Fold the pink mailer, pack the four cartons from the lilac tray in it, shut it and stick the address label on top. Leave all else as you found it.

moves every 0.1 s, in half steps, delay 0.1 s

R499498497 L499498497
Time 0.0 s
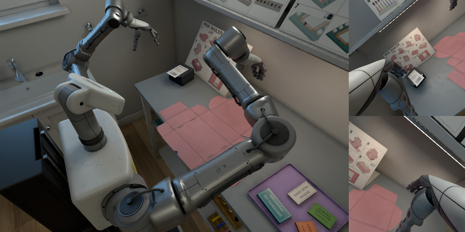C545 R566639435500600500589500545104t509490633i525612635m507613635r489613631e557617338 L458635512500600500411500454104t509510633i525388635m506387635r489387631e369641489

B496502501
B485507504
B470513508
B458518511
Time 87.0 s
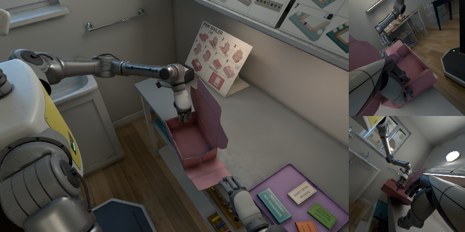C545 R537693339478572566477431569064t512511634i525590636m506590635r489591631e489650242 L498695435500600500469500595004t516465634i526445635m508445634r489446631e408640477

R492492493481500493500t502510500i500490500m500495500r500490500 Lt503463482
R490492492481500493500t501509500i500495500m500495500r500495500 L496498500t503463483
R492492493481500493500t501503500i500496500m500496500r500496500 Lt503463483
R491494494481502494500t500499500m500499500 Lt503463482
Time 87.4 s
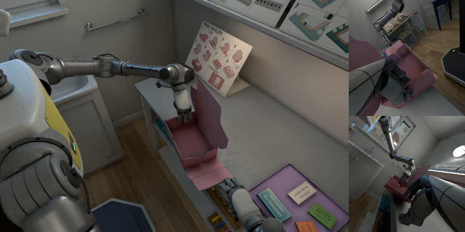C545 R536692337482581555474442577045t514521634i524581636m506582635r489581631e490643237 L498694435500600500469500595004t516465634i526445635m508445634r489446631e408640477

R491492494481502494500t500508498i500493499m500498499 Lt503463482
R490492494481500493500t500502500i500499500m500499500 Lt503463482
R491492494481500493500t500505499i500497499m500498500 Lt503463483
R491500494483500495500t500498500i500503500 Lt503463483
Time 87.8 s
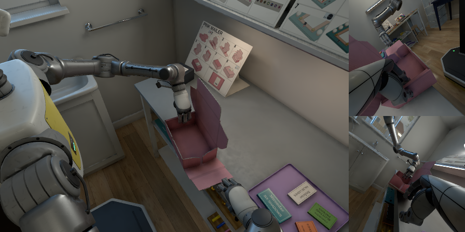C545 R534692335486589544472454585038t514524634i525577635m506579635r489580631e492636234 L498695435500600500469500595004t516465634i526445635m508445634r489446631e408640477

R495518496t500498500 Lt503463483
R494534498496500499500e502512512 Lt503463483
R496526499e503512510 Lt503463483
R496508505e503508508 Lt503463483r500508496
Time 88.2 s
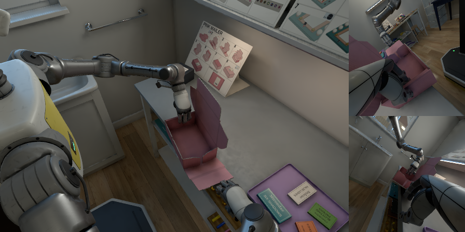C545 R534696334487592538472460587040t514522634i525579635m506579635r489579631e492636234 L498694435500600500469500595004t516465634i526445635m508445634r489446631e408640477

R490498526504500501500e506512513 Lt503463483
R482494545508500501500 Lt503463483
R482490545514500503500 Lt503463483
R483486536521500506500m500503501 Lt503462482i494521489
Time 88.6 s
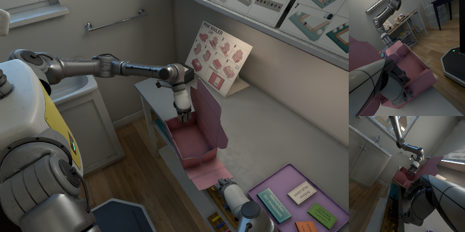C545 R532696340487590541472457586038t514522634i525579635m506573634r489579631e493639237 L498694435499600500469500595004t516465634i525446635m507446634r489446631e408640477

R486486529527500509500m500509502 Lt503461482m498508496
R487486523530498510500m501511503r500502501 Lt503461482i495519490
R490484520530498510500m501511503 Lt503461482
R491482516529500509500t500498500i500502500m501511502r500503500 Lt503461482
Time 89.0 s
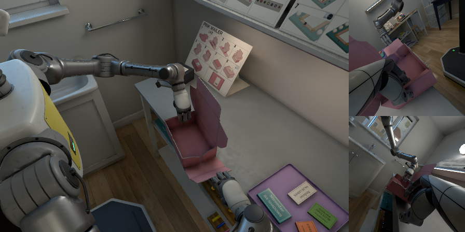C545 R530692345481579559476438575041t514522634i525579635m506578635r489580631e488648240 L498695435499600500469500595004t516466634i524446635m506446634r489447631e408640477

R494488510517500507500t499495500i500506500m500512501r500506500 Lt503462482i496520489
Rt499491500i500509500m500510499r500509500 Lt502462482i496521489
Rt498490500i500510500r500509500 Lt502462482
Rt499493500m500501499 Lt502462483
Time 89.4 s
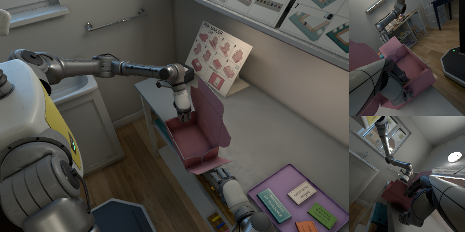C545 R529690347479572566478430568057t513516634i525586635m507591636r489587632e486651242 L498695435499600500469500595004t516465634i524445635m506446634r489447631e408640477

Lt502462483
Lt502462483
Lt502462482
Lt501462482
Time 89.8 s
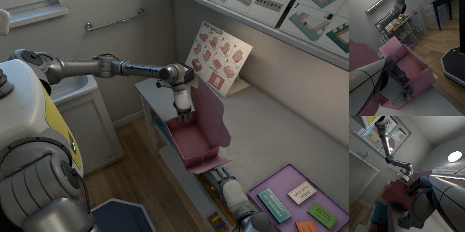C545 R529690347478572566478430568064t512511634i525591635m507591635r488591631e486651242 L498695435499600500469500595004t516465634i524445635m506446634r489447631e408640477

Lt501462482
Lt501462482
Lt501463482
R494498504 Lt501463482
R489492522504500500500 Lt501463482
R482486540508500501500t500499500m500501500r500501500e507512520 Lt500463482
R481484548507498503500 Lt500463482
R480484550506498502500 Lt500463482
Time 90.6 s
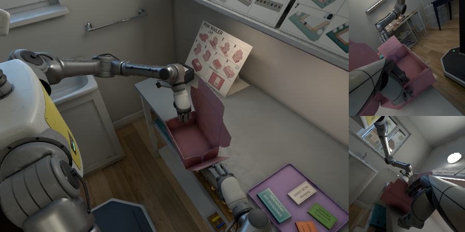C545 R527688353478569569479428566065t512511634i525591635m507591635r488592631e487653244 L498694435499600500469500595004t516465634i524445635m506446634r489447631e408640477

R480482550506498502500 Lt500463482
R482482549506496500500t500501500i500499500m499500500r500499500 Lt500463482
R481484548504496500500 Lt500463482
R481486548504498501500m500499500 Lt499463482
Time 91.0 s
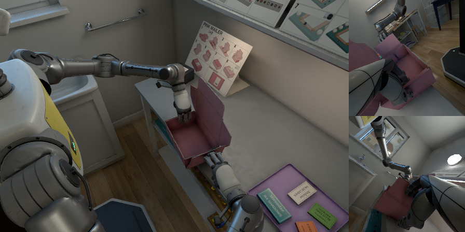C545 R524685363475566571478425562065t512510634i525591635m506591635r488592631e489656250 L498695435499600500469500595004t516465633i524445635m506446634r489447631e408640477

R481490548504498501500e512510529 Lt499463482
R481496546t500502500i500498500m500498500r500498500e512508529 Lt499463482
R481504546t500504500i500498500m500499500r500497500e512510529 Lt499463482
R482514545496502499500t501515499i500492500m500496500e510508528 Lt499463482
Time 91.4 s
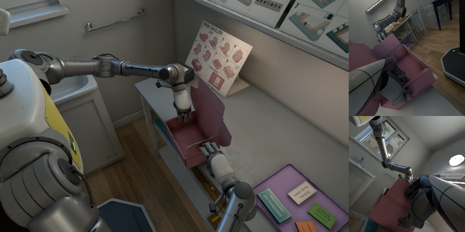C545 R520684373474565572478424561062t512512634i525589635m506590635r488590631e491658255 L498695435499600500469500595004t516465633i524445635m506446634r489447631e408640477

R484524541489502496500t502525496i499486499m500493499 Lt499463483
R482534538483500493500t501523496i499486499m500492499r500494500 Lt498463483
R485536531474500490500t502529491i499479496m500487498r500494500 Lt498463483
R491528522467500487500t498487503i501500501m500498501 Lt498463482
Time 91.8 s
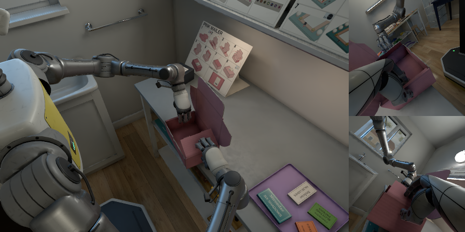C545 R517690382475571566476430567029t516535631i524579635m506582634r489586631e495657260 L498695435499600500469500595004t516465633i524445635m506446634r489447631e408640477

R492522514465500486500t496480504i501504501 Lt498462483i496520490
R490522513465500486500t497491504i500499501m500501501r500498500 Lt498462482
R494518510463502485500t500504500i500495499r500495500 Lt498462483
R496514505463502485500t501509499r500492500 Lt498462483
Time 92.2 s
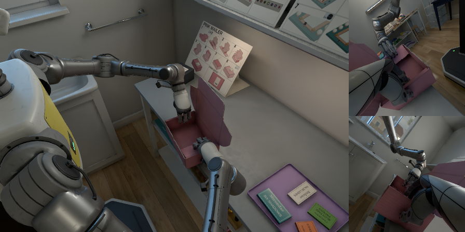C545 R516695384483587545470452582040t514525634i525580636m506581635r489582631e506646262 L498695435499600500469500595004t516465634i525445635m506446634r489447631e408640477

R497514503465500486500t500505499 Lt498462483
R497516503465500486500t500504500i499496500m500498500r500499500 Lt497462483
R497516501462500487500t499504500r500498500 Lt497462483
R497516501462500487500t499505499i499495500m500498500 Lt497462483
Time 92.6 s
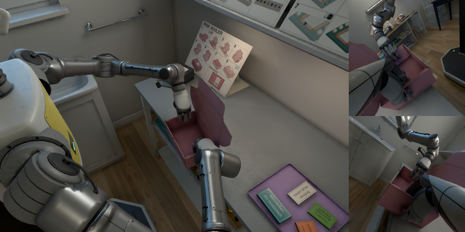C545 R516699384492597521467478592031t515530633i525576635m506578635r489577632e513640268 L498695435499600500469500595004t516465634i525445635m506446634r489447631e408640477

R497514503465500486500t499507498i500494499m500497499 Lt497463483
R497514503468500487500t499507498i500493499m500496499r500497499 Lt497463482
R497506501480500492500t499507499i500493499 Lt497463482
Rt499508498 Lt496463483
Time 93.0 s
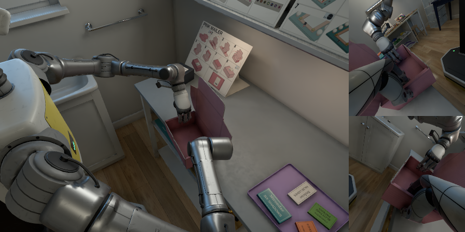C545 R516702384501600497466503594025t516533633i525574635m506575634r489575631e516639277 L498695435500600500469500595004t516465633i525445635m506446634r489447631e408640477

Rt499510497i499492498m500497500 Lt496463482
R500506496502500501500t499511497 Lt496463482
R500504494507500503500t499512497i499491498 Lt496463482
R501504492515500506500t499513496m500497499 Lt496463482
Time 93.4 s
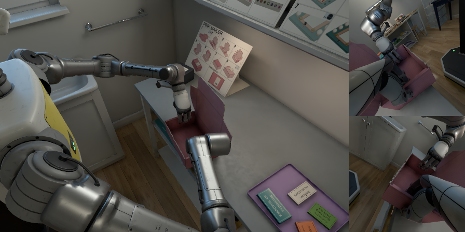C545 R516701384501600497466503594024t516534633i524573635m506575635r489575631e516639276 L498695435500600500469500595004t516465633i525445635m506446634r489447631e408640477

R501504492519500507500t499515496i499490498m500495499r500498500 Lt496463483
R501502492521500506500t499515495i499489497 Lt496463482
R501500492521500506500t498515495i499488497m500494499r500497500 Lt495463482
R501500492520500508500t498516495i499486496m500493498r500496499 Lt495463482
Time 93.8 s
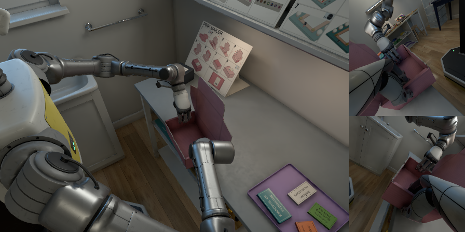C545 R517702383497599510466490593022t516536632i525573635m507575635r489575631e513640270 L498695435500600500469500595004t516465633i525445635m506446634r489447631e408640477

R500500494520500508500t498516495r500495499 Lt495463482
R500500494521500506500t498517495i499485496m500492497 Lt495463482
R501498492521500506500t498517494i498484496r500495499 Lt495463482
R501498492520502508500t498518493i498484495m499492497r500495499 Lt495463482
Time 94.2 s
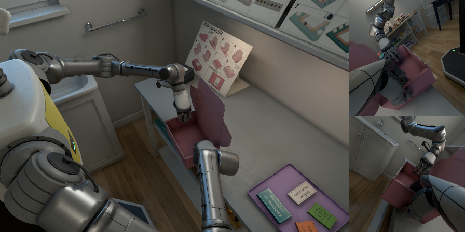C545 R517702382492597523466475591018t517538632i525571635m507573635r489573631e511641265 L498694435500600500469500595004t516465633i525445635m506446634r489447631e408640477

R500498494522502509500t498518493i498484495m499492497r500495499 Lt494463482
R500496496521500506500t497518493r500495499 Lt494463482
Rt497518493i499486495r500495499 L498498499t494463482
R497496501502500501500t497519493i499486495m500494498r500495499 Lt494463483
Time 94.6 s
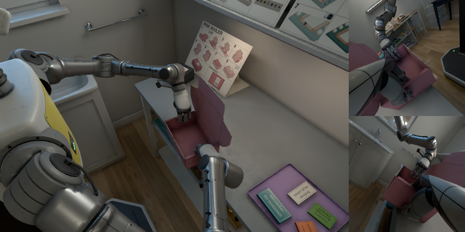C545 R517701381487592536468462587009t517542631i524566634m506568633r489570631e508644262 L498694435500600500469500595004t516465633i525445635m506446634r489447631e408640477

R499498504490500498500t497520492m500494498r500495499 Lt494463483
R497498503481500494500t497521491i498486495m500494498r500495499 Lt494463483
R495498502478500491500t497522490i498486495m500494498r500495499 Lt494463483
R495498502480500492500t496523490m500494498 Lt494463483
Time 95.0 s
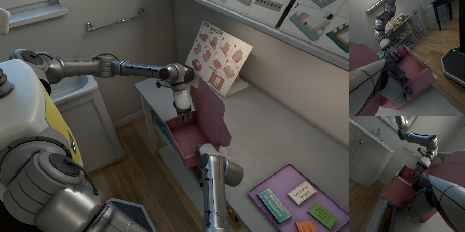C545 R517702382489596528467471590005t518544631i525563634m506565633r488567631e511641264 L498694435499600500469500595004t516465633i525445635m506446634r489447631e408640477

R497496503487502495500t496524489i498485494r500495499 Lt493463483
R497498501t497526488m500494498 Lt493463483
Rt497527487i497484494m500493498r500495498 Lt493463483
Rt497529486i497483493r501495498 Lt493463483
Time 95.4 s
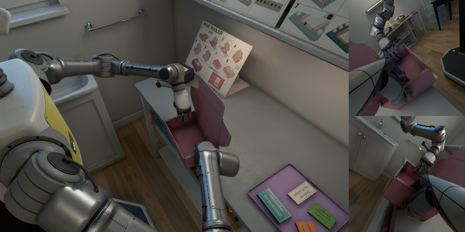C545 R517702382493598520467479592004t518544632i525563634m507564633r488566631e512640266 L498694435500600500469500595004t516465633i525445635m506446634r489447631e408640477

Rt496529486m500492497 Lt493463483
Rt496529486 Lt493463483
Rt496529486m499492497 Lt493463483
Rt496529486 Lt493463483
R498500499498500499500t495525488i497486494m499493497 Lt493463483
R497502501494500498500t492518493i498490497m500496499r500497499 Lt493463483
R497504503489500496500t492512495i498493498m500497499e512494518 Lt493463483
R497508503487500495500t493509497i499495499m500499500r500498499 Lt493463483
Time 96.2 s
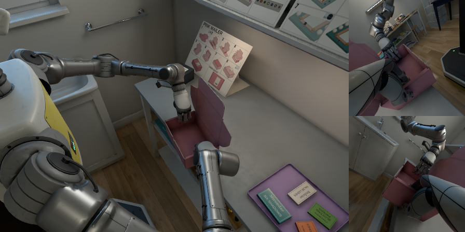C545 R517702382494598517467481592005t517543632i525563634m506564634r489565631e513639267 L498694435500600500469500595004t516465633i525445635m506446634r489447631e408640477

R497510503487500495500t494507498i499497499 Lt493463483
R497512503485500494500t495505499i500498499m501500500r500499500 Lt493463483
R497512503487500495500t495504499r499500500 Lt493463483
R497506501493500497500t495504499i500499500 Lt493463483
